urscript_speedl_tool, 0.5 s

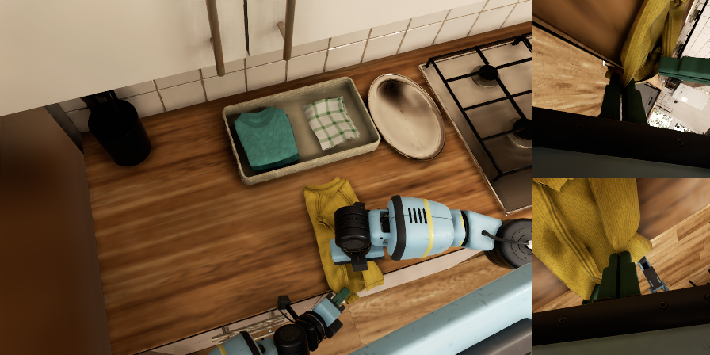R 233 988 230, 28 95 -13, 96 -27 7, 2. L 191 1022 165, 64 49 59, 35 -87 33, 5. Base. Camera 1944, 0 91 42, 100 -1 0

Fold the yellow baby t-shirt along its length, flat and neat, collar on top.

speedl(in_tool([-0.003, -0.023, 0.028, -0.06, -0.09, 0.08]), a=5) # right
rq_move(255) # right
speedl(in_tool([0.000, 0.000, 0.000, 0.00, 0.00, 0.00]), a=5) # left
rq_move(250) # left
set_base([0.000, 0.000, 0.000])
